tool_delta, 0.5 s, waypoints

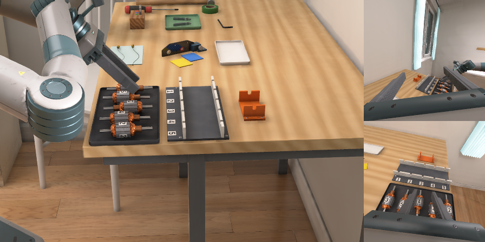R -128 567 1339, 67 74 4, 7 -1 -100, 48. L -120 336 1767, 47 7 -88, -85 -23 -48, 128. Camera 660, -1 45 89, 100 2 0

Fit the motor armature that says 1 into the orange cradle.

R486486501500498500500 L500500500
